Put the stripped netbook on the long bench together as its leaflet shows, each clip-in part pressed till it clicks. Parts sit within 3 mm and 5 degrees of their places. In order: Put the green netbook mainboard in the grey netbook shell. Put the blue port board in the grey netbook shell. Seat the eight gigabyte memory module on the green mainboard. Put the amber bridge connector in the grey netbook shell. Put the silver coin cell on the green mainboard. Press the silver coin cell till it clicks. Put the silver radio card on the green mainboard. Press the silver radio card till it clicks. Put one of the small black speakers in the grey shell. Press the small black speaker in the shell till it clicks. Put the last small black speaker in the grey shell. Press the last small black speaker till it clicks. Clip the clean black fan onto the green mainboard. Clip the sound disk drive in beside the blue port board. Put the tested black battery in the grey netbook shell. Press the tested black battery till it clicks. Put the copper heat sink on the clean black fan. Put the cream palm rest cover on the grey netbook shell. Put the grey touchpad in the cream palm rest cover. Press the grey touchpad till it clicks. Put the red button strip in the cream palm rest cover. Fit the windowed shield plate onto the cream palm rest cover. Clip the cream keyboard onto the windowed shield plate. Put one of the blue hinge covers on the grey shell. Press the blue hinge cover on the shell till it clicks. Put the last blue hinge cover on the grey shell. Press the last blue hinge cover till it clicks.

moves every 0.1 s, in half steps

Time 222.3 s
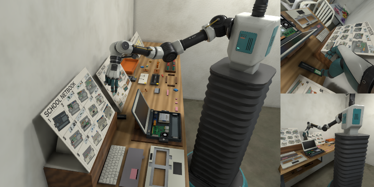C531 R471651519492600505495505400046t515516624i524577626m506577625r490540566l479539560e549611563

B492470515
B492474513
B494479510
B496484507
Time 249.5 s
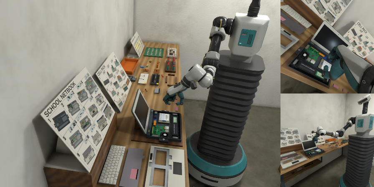C531 R554665497505600499401505513016t517525606i517569608m506543574r490540566l479539560e618631562

R503454503e498448501
R503456503e498450501
R503464501e499450503
R503476501e498466501
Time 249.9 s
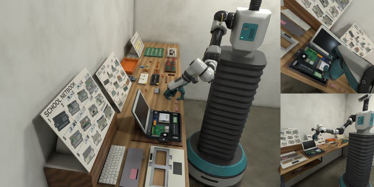C531 R554656497505600499401505513016t517525606i517569608m506543574r490540566l479539560e618621562

hold
hold
hold
hold
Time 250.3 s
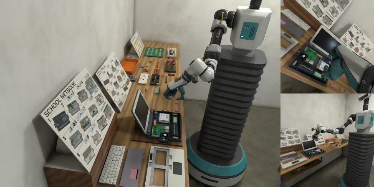C531 R554656497505600499401505513016t517525606i517569608m506543574r490540566l479539560e619620562

hold
R494500524500498500500
R482508549500494500500
R468520580500490500500
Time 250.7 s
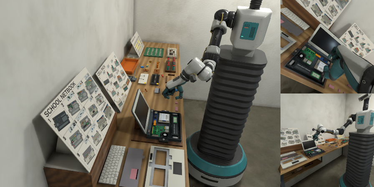C531 R552658502505600499401505511016t517525606i517569608m506543574r490540566l479539560e618623565

R460526598501486502500
R454532611501486502500
R451534614501484502500
R451534614501484502500
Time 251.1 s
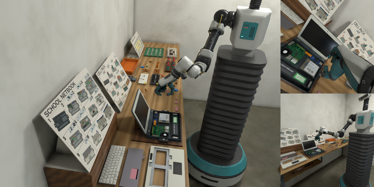C531 R544664520504600500400504502016t517525606i517569608m506544574r490540566l479539560e612636583

R451534614501484502500
R451534614499484503500
R451534614499484503500
R453534614501484502500
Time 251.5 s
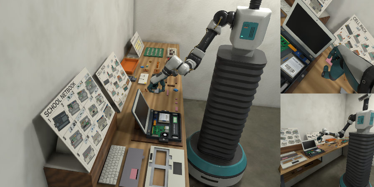C531 R533672544502600500401502490016t517525606i517569608m506544574r490540566l479539560e603642608

R453534614500486500500
R450534612500486500500
R450534612499484503500
R451534614499484503500
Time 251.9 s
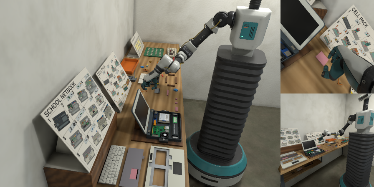C531 R523679566502600501402502480016t517525606i517569608m506544574r490540566l479539560e592636635

R451534614499484503500
R451534614500486500500
R452534612501486502500
R454536605499486503500
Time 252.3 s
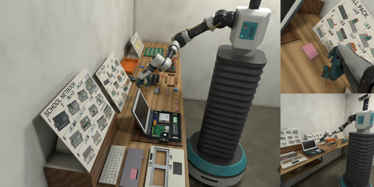C531 R513687587501600501404501471016t517525606i517569608m506544574r490540566l479539560e583619657

R457540597499486503500
R468544569498490501500
R482546543500494500500
R494530517
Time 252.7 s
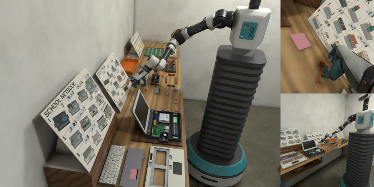C531 R507696600501600500406500465016t517525606i517569608m506544574r490540566l479539560e583614662

R500512504
R502498499
hold
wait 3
R501496497
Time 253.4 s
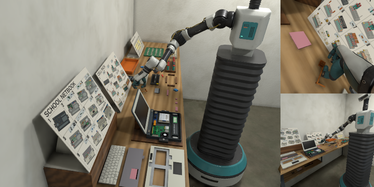C531 R507696600500600500406500465016t517525606i517569608m506544574r490540566l479539560e584616661

hold
hold
hold
R501516497
R501536497
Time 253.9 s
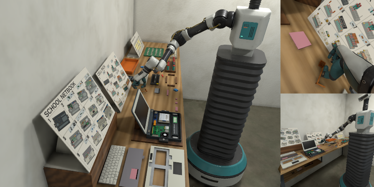C531 R507697600500600500406500465016t517525606i517569608m506544574r490540566l479539560e584617661

R501548497
R501542497
R501526497
hold
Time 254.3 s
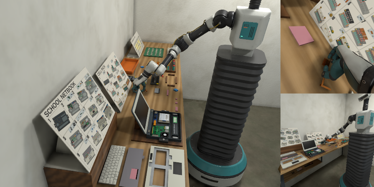C531 R507706599501600500406501465016t517525606i517569608m506544574r490540566l479539560e588625655

hold
hold
R504496500501500502500t501505500i501495500
hold
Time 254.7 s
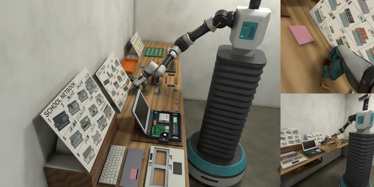C531 R507706600500600500406500465013t517527606i517567608m506543574r490540566l479539560e589626655

Ri500495500
Rt500502500i500495500
hold
Ri500500499
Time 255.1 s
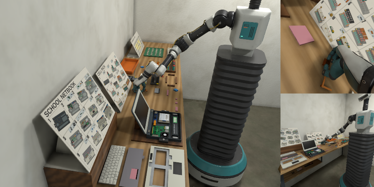C531 R507706600500600500406500465008t518530606i518563609m506543574r490540566l479539560e589626655

Rt500501499i501497498m500500499r500500499l500500499
Rt500504498i501494497m500500497r500500497l500500497
Rt500506497i501491496l501500497
Rt501508496i502490495m500500497r500500497
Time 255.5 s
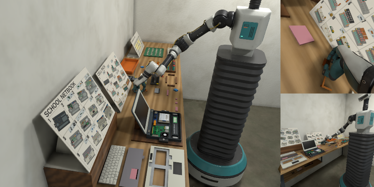C531 R507706600500600500406500465008t518530606i518563608m506544572r490540564l479539557e589626655

Rt501509496i502489495m500500497r500500497l501501497
Rt501510495i503488494m500500497
Ri502488494m500500497r500500497l500500498
Rm500500497r500500497l500500498
